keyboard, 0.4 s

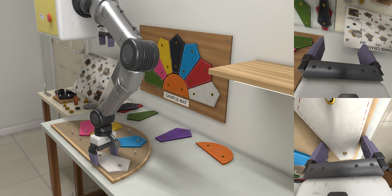R -172 612 1117, 0 100 0, -67 0 -74, 94. L -240 262 1855, 0 100 0, -59 0 81, 94. Base. Camera 639, 0 31 95, 100 0 0

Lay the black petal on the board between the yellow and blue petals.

R> r11 w3
